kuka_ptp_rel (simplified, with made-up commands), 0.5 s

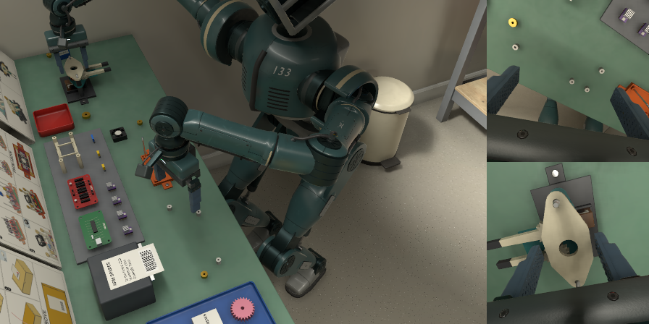R joints -14 113 5 87 -67 82 -73, 398 -534 903, 1 0 -100, 95 -30 1, 62. L joints 110 28 -89 79 -75 103 -127, 508 134 991, 0 0 -100, 0 -100 0, 110. Torso joints 255. Base. Camera 907 759 1839, -48 -50 -72, -74 68 2

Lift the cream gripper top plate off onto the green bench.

R: PTP_REL {A1 0.25, A2 -0.10, A3 -0.15, A4 0.14, A5 -0.06, A6 0.05, A7 0.06}
R: GRIP(41.5)
L: PTP_REL {A1 0.01, A2 0.04, A3 0.01, A4 0.06, A5 0.01, A6 0.00, A7 0.02}
